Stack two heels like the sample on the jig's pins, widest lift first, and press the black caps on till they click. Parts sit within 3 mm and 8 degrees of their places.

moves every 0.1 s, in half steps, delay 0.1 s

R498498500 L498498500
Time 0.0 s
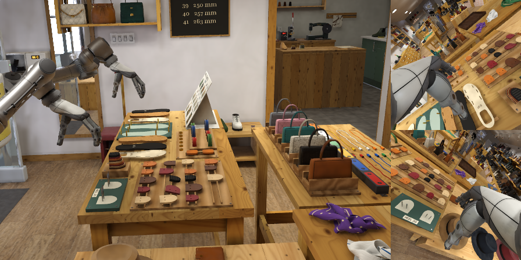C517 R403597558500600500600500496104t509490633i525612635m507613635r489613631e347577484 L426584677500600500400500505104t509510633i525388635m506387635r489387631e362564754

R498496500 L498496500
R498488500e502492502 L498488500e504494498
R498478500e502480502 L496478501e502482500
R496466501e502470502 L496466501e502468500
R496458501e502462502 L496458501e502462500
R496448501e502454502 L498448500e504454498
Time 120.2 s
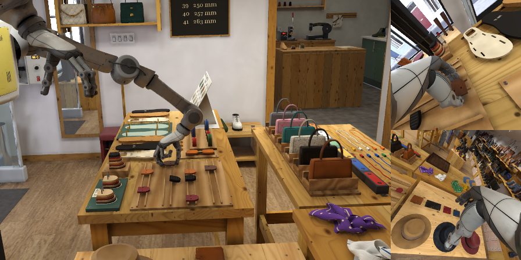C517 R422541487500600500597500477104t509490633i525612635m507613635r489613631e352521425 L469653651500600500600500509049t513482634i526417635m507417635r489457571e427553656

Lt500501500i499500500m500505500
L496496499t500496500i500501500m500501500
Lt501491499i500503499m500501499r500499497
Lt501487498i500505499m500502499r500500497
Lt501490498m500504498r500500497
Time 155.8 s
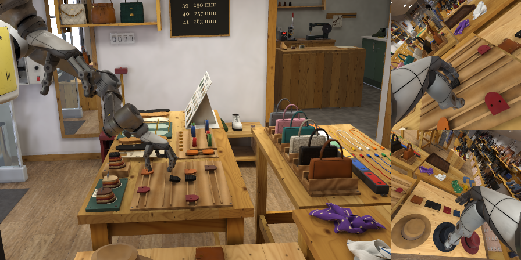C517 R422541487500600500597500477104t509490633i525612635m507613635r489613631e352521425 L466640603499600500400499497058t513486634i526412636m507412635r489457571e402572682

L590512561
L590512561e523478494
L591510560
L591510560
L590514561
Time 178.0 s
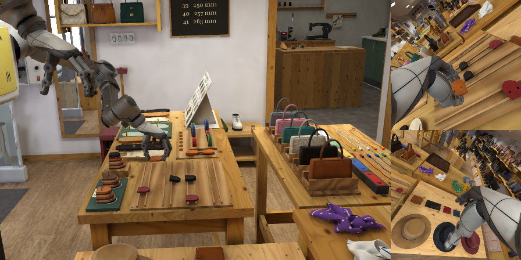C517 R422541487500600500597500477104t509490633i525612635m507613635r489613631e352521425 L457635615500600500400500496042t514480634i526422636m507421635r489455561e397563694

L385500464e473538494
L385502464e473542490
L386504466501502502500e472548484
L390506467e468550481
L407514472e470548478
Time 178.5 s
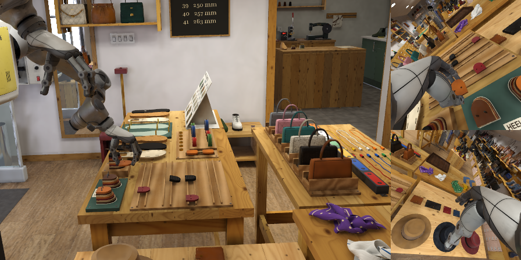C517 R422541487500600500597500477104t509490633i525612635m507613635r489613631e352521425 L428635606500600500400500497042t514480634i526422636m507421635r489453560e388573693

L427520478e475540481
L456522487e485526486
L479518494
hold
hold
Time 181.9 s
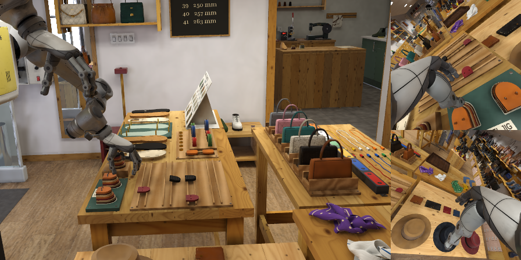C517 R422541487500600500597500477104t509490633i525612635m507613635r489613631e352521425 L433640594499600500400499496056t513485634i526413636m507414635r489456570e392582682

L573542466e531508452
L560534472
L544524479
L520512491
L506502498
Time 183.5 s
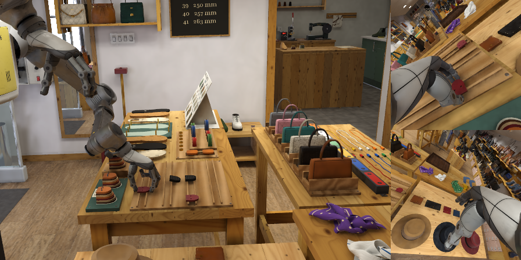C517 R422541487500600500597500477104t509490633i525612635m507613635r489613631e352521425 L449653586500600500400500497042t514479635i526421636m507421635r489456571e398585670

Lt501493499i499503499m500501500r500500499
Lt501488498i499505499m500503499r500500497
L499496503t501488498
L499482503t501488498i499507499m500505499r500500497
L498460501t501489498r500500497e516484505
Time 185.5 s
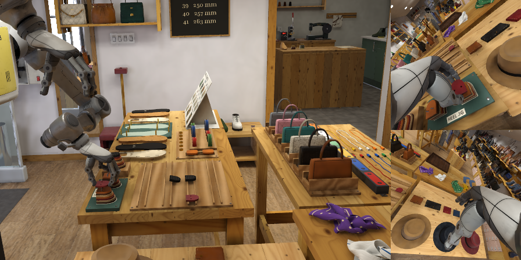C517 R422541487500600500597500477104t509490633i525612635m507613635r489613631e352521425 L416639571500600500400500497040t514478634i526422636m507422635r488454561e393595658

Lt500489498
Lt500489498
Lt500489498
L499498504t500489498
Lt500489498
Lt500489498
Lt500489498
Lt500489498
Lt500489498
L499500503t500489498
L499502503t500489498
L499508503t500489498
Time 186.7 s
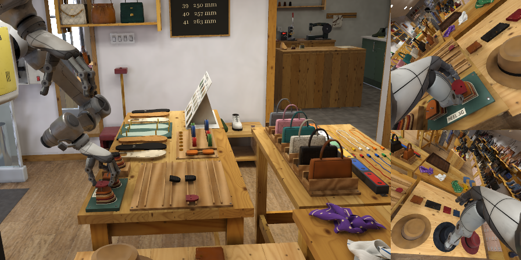C517 R422541487500600500597500477104t509490633i525612635m507613635r489613631e352521425 L416639571500600500400500497040t514478634i526422636m507422635r488454561e393594659

L499514503t500489498
L499514503t500489498
L499510503t500489498
L498506501t500489498
Lt500489498
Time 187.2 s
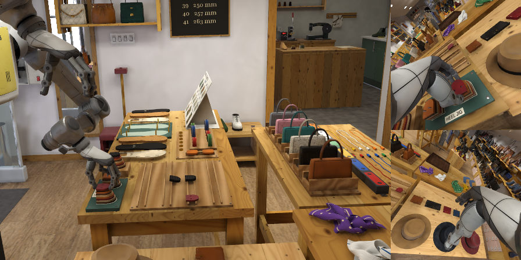C517 R422541487500600500597500477104t509490633i525612635m507613635r489613631e352521425 L416643571500600500400500497040t514478634i526422636m507422635r488454561e392595659

Lt499489498
L499498503t499489498
Lt499489498
Lt499489498
Lt499489498
L499500503t500495499i500503499m500502499
Lt500499500i500501500m500501500
L499500503t500501500i500499500m500499500
L499502503
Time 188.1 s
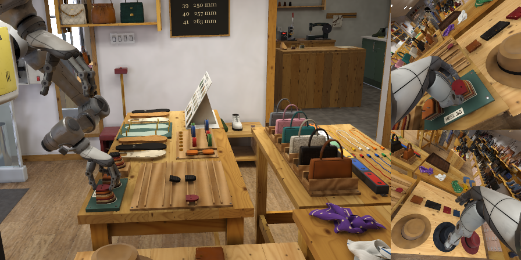C517 R422541487500600500597500477104t509490633i525612635m507613635r489613631e352521425 L416643571500600500400500497042t514479634i526422636m507421635r488454561e392595659

Li500499500m500499500
Lt500501500i500498500m500498500
L499490503t499505500i500494500m500495500
L499478503i499492500m500495500r500502505
L517468501t500503500i499495500r501503507
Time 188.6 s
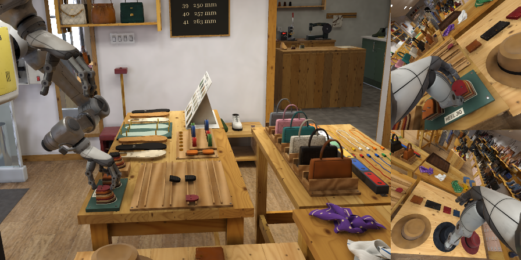C517 R422541487500600500597500477104t509490633i525612635m507613635r489613631e352521425 L416642571500600500400500497050t513483634i526417636m507417635r488454561e392595659

L546464498i500499500r501502507e536476494
L575474497t500499500r500500505e544468494
L593494495r500500504e542468494
L602510496e537470492
L602514496e537472490
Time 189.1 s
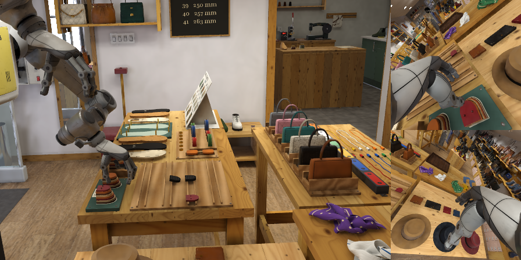C517 R422541487500600500597500477104t509490633i525612635m507613635r489613631e352521425 L433638570500600500400500497053t513484634i526414636m507415635r489457571e399590658

L602514496e535474486
L602514496e534476482
L602514496e532476477
L602514496e531476473
L602514496
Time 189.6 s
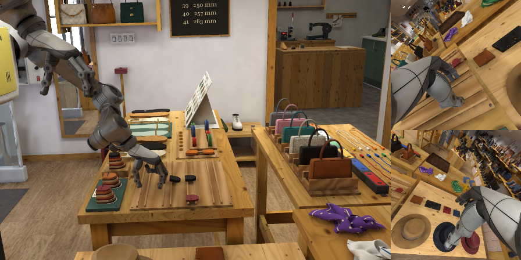C517 R422541487500600500597500477104t509490633i525612635m507613635r489613631e352521425 L460642569499600500400499497053t513483634i526414636m507415635r489457571e409583654

L602514496499502498500
L601516494
L602518496e529480448
L587518497e525482448
L567518499e516488453
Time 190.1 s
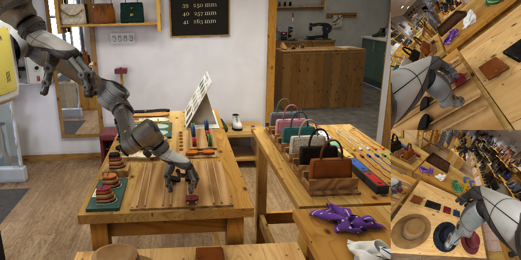C517 R422541487500600500597500477104t509490633i525612635m507613635r489613631e352521425 L487647567499600500400499498053t513483634i526414636m507415635r489457571e416578644

L540514500
hold
hold
hold
hold
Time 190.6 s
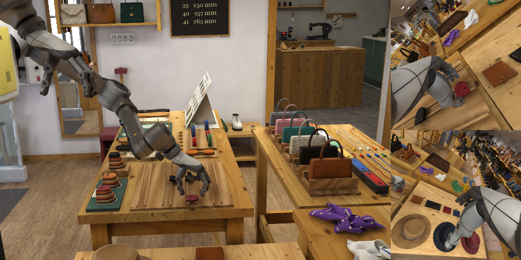C517 R422541487500600500597500477104t509490633i525612635m507613635r489613631e352521425 L494649567500600500400500498053t513483634i526414636m507415635r489457571e418576638

hold
L498516501t500498500i500502499m500501500
L498528501t501495500i500506499m500505500
L496522501i500505500
Lt501496500i500504500m500505500
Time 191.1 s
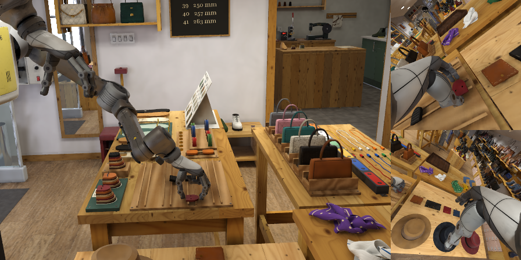C517 R422541487500600500597500477104t509490633i525612635m507613635r489613631e352521425 L494653567500600500400500498046t513480634i526418635m507418635r489457571e417577637

Lt501496500i500504500m500505500
L499498503t500501500i500505500m500505500
Lt500498500i500501500m500501500
Lt501492499i499501500r500500499
Lt501487498i499502499m500502499r500500497
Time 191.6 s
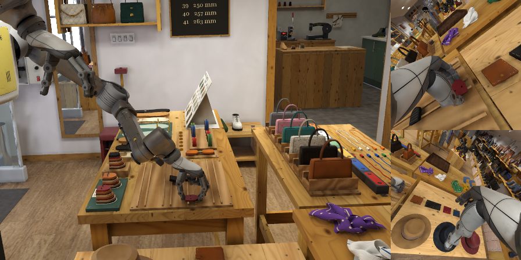C517 R422541487500600500597500477104t509490633i525612635m507613635r489613631e352521425 L494653567500600500400500498042t514480634i526421635m507422635r489457571e417578636

L499496503t501489498m500504499
L499478503t501490498i500507499m500506498r500500497
L497456503t500490498r500500497
L495426504t500490498r500500497
L486410509t500490498i499506499r500500497e521466533
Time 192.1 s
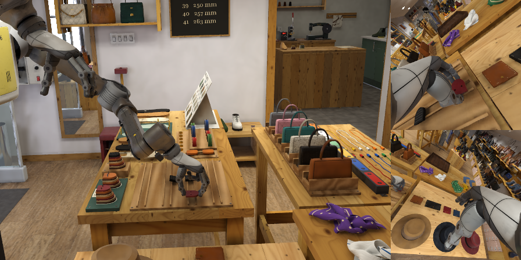C517 R422541487500600500597500477104t509490633i525612635m507613635r489613631e352521425 L494647567500600500400500498040t514477634i526421635m507422635r489457566e418577638

L456426521t501490498r500499497e509476552
L423458536t501489498r500499497e488496567
L404484546t501489498e473512572
L399496550t501489498r500499498e466516570
L399502550501498502500t501489498e462516565
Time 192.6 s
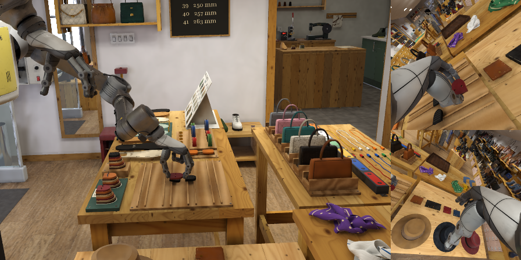C517 R422541487500600500597500477104t509490633i525612635m507613635r489613631e352521425 L478634574501600500400501498040t514477634i526421635m507422635r489456562e417574653

L398502548t501489498r500499499e461514561
L397500546t501490498r500498499
L397500546t501490498
L398502548t500490498e455510555
L398502548t500489498e455506555
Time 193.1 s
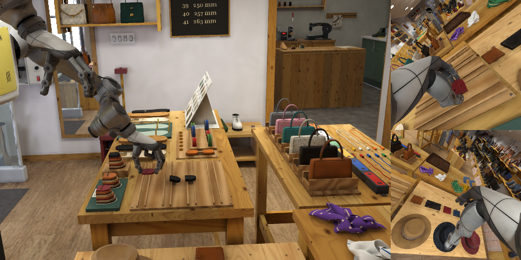C517 R422541487500600500597500477104t509490633i525612635m507613635r489613631e352521425 L452634585501600500400501497040t514478634i526421635m507422635r489453560e405578670

L398502548t500489498e454508551
L398502548t500489498e449508550
L398504548t500489498e447508549
L401506545t500489498m500505499e445506545
L414514539t500489498e451508535
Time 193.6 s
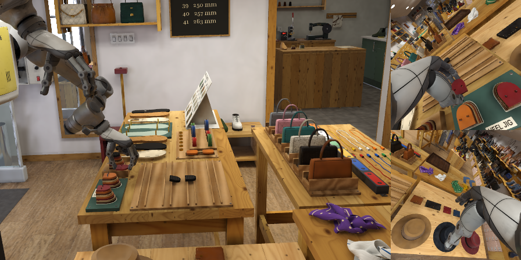C517 R422541487500600500597500477104t509490633i525612635m507613635r489613631e352521425 L427635597501600499400501497040t514478634i526421635m507422635r489453560e392580684

L434520530t500489498e458506526
L459522518t500489499e475506514
L482518508t500490499
L495510504t500489498
Lt501489498
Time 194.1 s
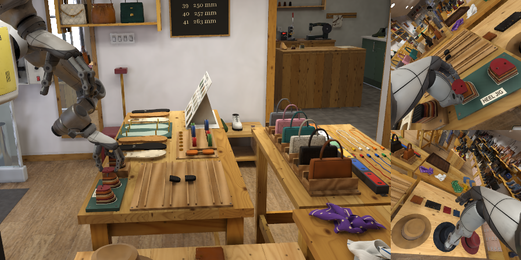C517 R422541487500600500597500477104t509490633i525612635m507613635r489613631e352521425 L415639602500600500400500497040t514478634i526421635m507422635r489453560e383581690

Lt501489498
Lt500489498
L496500501t500489498
L496502501t500489498
L496506501t500489498
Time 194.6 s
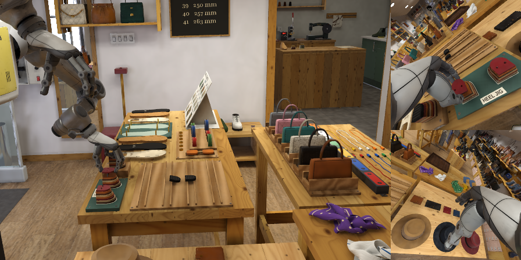C517 R422541487500600500597500477104t509490633i525612635m507613635r489613631e352521425 L415640603500600500400500497040t514478634i526421635m507422635r489453560e382582690

L498510501t500489498
L498514501t500489498
L498512501t500489498
L498510501t500489498
Lt500490498
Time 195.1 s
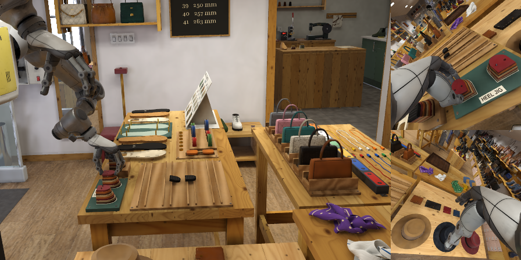C517 R422541487500600500597500477104t509490633i525612635m507613635r489613631e352521425 L415643603500600500400500497040t514478634i526421635m507422635r489453560e381582690

Lt500489498
Lt501489498
Lt501489498i499505499
Lt501489498
Lt501489498
Lt501489498
Lt501489498
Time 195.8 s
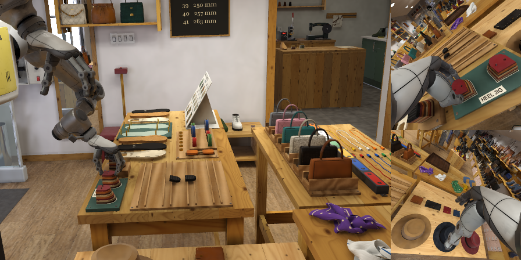C517 R422541487500600500597500477104t509490633i525612635m507613635r489613631e352521425 L415643603500600500400500497040t514478634i526422635m507423635r489453560e381583690

Lt500489498
Lt500489498
Lt500489498
Lt500489498
Lt500489498
Lt500489498
Lt500489498
Lt500489498
Lt500489498m500504500
Lt500489498
Lt500489498
Lt500489498
Lt500489498
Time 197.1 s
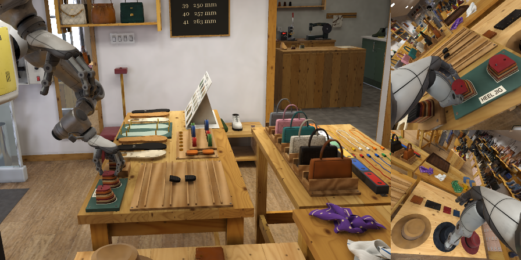C517 R422541487500600500597500477104t509490633i525612635m507613635r489613631e352521425 L415643603500600500400500497040t514478634i526422635m507422635r489453560e381583690

Lt500489498
Lt500489498
Lt500489498
Lt500489498
Lt500489498
Lt500489498
Lt500489498
Lt500489498
Lt500489498
Lt500490498
Lt500496500i500502500m500502500
L496504501t500501500i500499500m500499500
hold
L496504501i500499500
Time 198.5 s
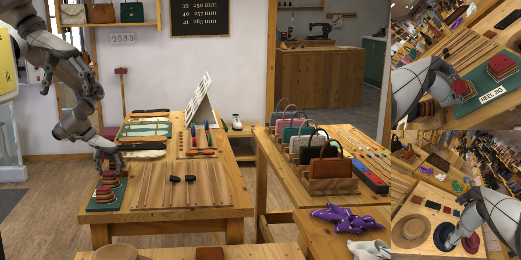C517 R422541487500600500597500477104t509490633i525612635m507613635r489613631e352521425 L415643602500600500400500497042t514479634i526420635m507422635r489453560e381583690

Lt500501500i500499500m500498501
Lt500502500i500498500m500497501
L498494501t499505500i500495500m500492501r500501502
L501480502t499504500m500491501r500502505
L522468503r500501506
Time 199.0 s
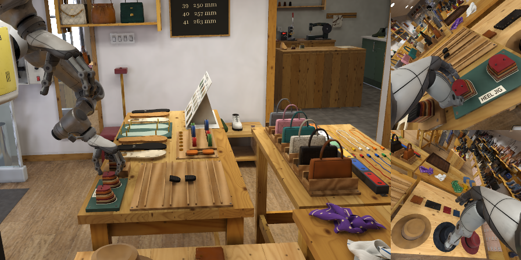C517 R422541487500600500597500477104t509490633i525612635m507613635r489613631e352521425 L415642603500600500400500497050t513483634i526416635m507416635r489454561e381583690

L552462506m500499500r500501506e537468505
L580476507m500501500r500501505e547462501
L595496509r500502504e546464498
L602510509t500499500m500501500e540472493
L602512511e536476488
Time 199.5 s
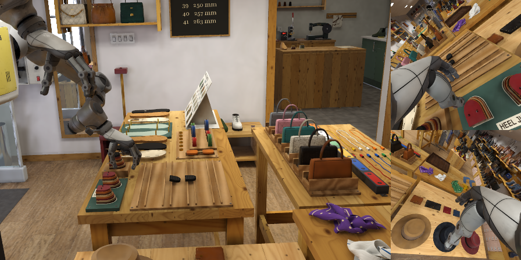C517 R422541487500600500597500477104t509490633i525612635m507613635r489613631e352521425 L432638604500600500400500497054t513484634i526415635m507414635r489457570e389576690

L602512511r500500501e535480484
L602512509e536484482
L602512509e536488475
L602514509e537490471
L602514511499498498500e536490469
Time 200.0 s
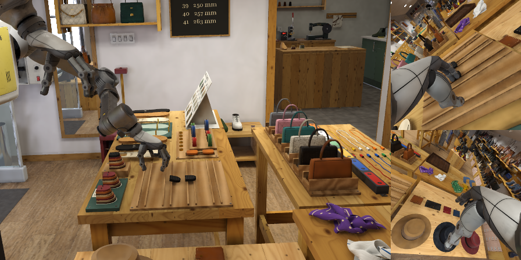C517 R422541487500600500597500477104t509490633i525612635m507613635r489613631e352521425 L460641606499600500400499497053t513484634i526415635m507414635r489457571e399571686

L602514511e536494463
L602514509e537496458
L601516507e537498452
L585518508
L563518507
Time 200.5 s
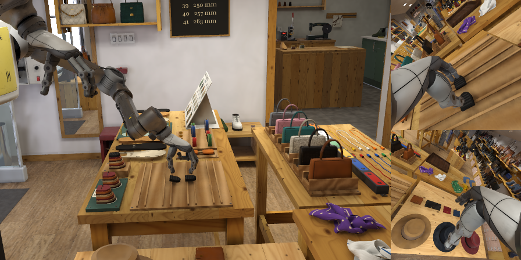C517 R422541487500600500597500477104t509490633i525612635m507613635r489613631e352521425 L487646609499600500400499496053t513484634i526415635m507414635r489457571e408568677

L533514504
L511504503
L498500501
hold
hold
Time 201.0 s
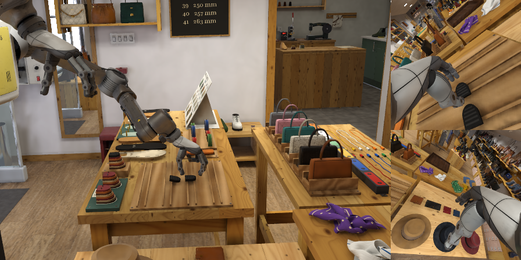C517 R422541487500600500597500477104t509490633i525612635m507613635r489613631e352521425 L493648609500600500400500496053t513484634i526415635m507414635r489457571e411569672

hold
hold
L497500499
hold
hold
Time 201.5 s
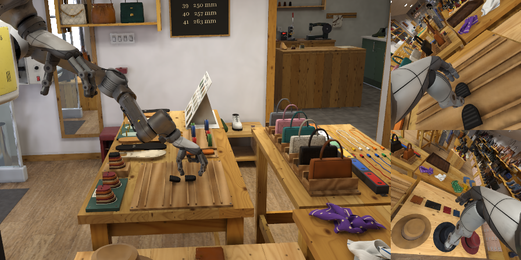C517 R422541487500600500597500477104t509490633i525612635m507613635r489613631e352521425 L493648609500600500400500496053t513484634i526415635m507414635r489457571e411569672

hold
L496514499500502500500t500498500i500503500m500503500
L496528499500504500500t501495500i500505500m500505500
L496522499500504500500i500505500m500505500
L498506501t501495500i500505500m500505500
Lt501496500i500505500m500505500
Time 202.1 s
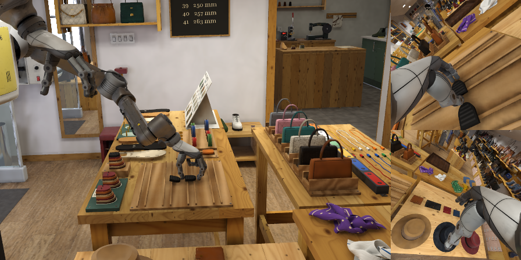C517 R422541487500600500597500477104t509490633i525612635m507613635r489613631e352521425 L493652609500600500400500498045t514480634i526419635m507419635r489457571e410571671

Lt501496500i500505500m500505500
Lt500501500i499500500m500502500
Lt500495499i499501499m500501499r500500499
Lt501490498i499503499m500503499r500500497
L498496501t501488498i500505499m500504499
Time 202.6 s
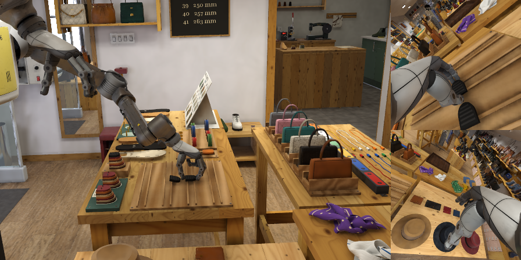C517 R422541487500600500597500477104t509490633i525612635m507613635r489613631e352521425 L493653609500600500400500498039t514478634i525423635m507423635r489457571e410571671

L498478501t501490498i500506499r500500497
L496456501t500491498m500505498r500500497
L493426498t500491498r500500497e516460522
L485410494t500491498r500500497e517452526
L458426480t500490498r500499497e507470521
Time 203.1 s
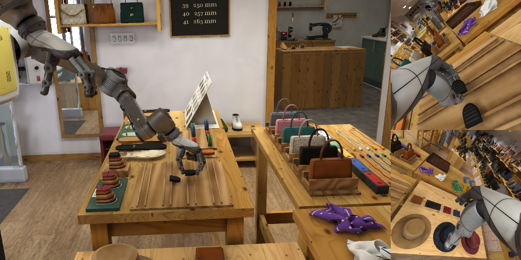C517 R422541487500600500597500477104t509490633i525612635m507613635r489613631e352521425 L492645609500600500400500498037t514476634i526424635m507424635r489457566e411567674

L426456466t500490498m500504499r500499497e494496513
L406484457t500490498r500499497e487514504
L401494455t500490498r500499498e486524496
L398502453t500490498e485530492
L400502453t500490498r500498499e487532485
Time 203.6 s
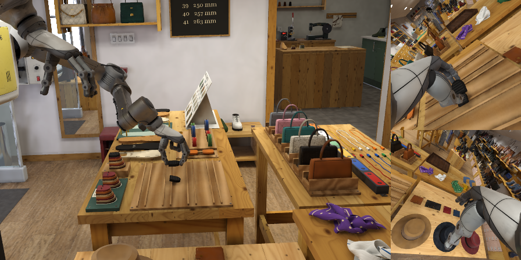C517 R422541487500600500597500477104t509490633i525612635m507613635r489613631e352521425 L475634600501600500400501498037t514476634i526424635m507423635r489455561e409566679

L400500451t500490498e487534481
L398500452501498502500t500490498e487538475
L398500453t500490498e486542471
L398500453t500490498e485542467
L398502453t500490498e484544463
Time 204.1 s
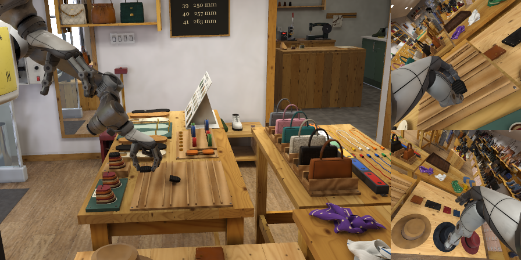C517 R422541487500600500597500477104t509490633i525612635m507613635r489613631e352521425 L450634588500600500400500497037t514476634i526424635m507423635r489453560e405575674

L400500453t500490498e484546457
L400502453t500490498e480548452
L405506455t500491498e477548451
L420512463t500491498e479540456
L436518473t500491499e480534465
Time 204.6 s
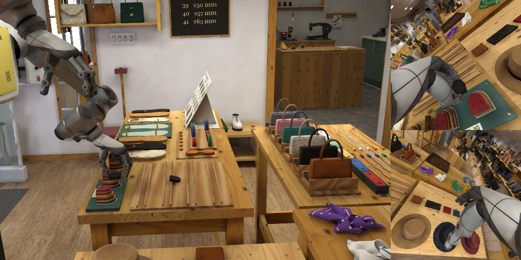C517 R422541487500600500597500477104t509490633i525612635m507613635r489613631e352521425 L425635575500600500400500497036t514476634i526424635m507424635r489453560e399587664

L461520483t500490499e487520479
L483516493
L496510501
L499504503
hold
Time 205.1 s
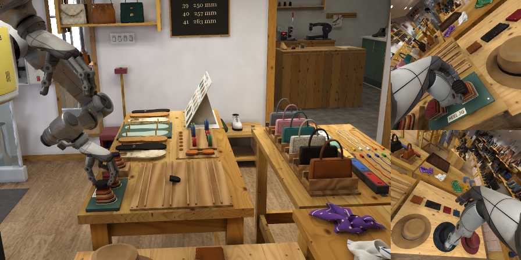C517 R422541487500600500597500477104t509490633i525612635m507613635r489613631e352521425 L416639571500600500400500497037t514476634i526424635m507424635r489453560e396592658

hold
hold
L499498503
L499496504
hold
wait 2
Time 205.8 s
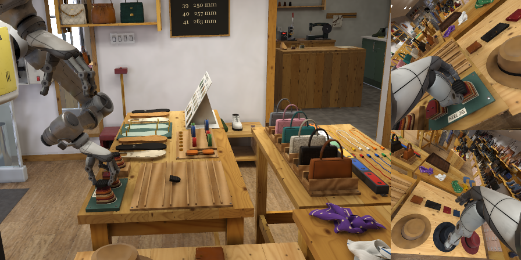C517 R422541487500600500597500477104t509490633i525612635m507613635r489613631e352521425 L416639571500600500400500497037t514477634i526423635m507424635r489453560e396592659

L496500501500492500500
L496500501500486500500
L497502503500488500500
L499504503
L501508502
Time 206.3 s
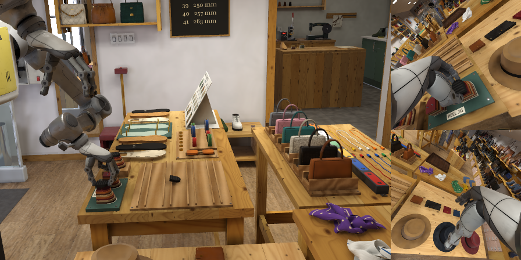C517 R422541487500600500597500477104t509490633i525612635m507613635r489613631e352521425 L415639571499600500400499490037t514477634i526423635m507424635r489453560e394594657

L499510503
L499508503
hold
hold
hold
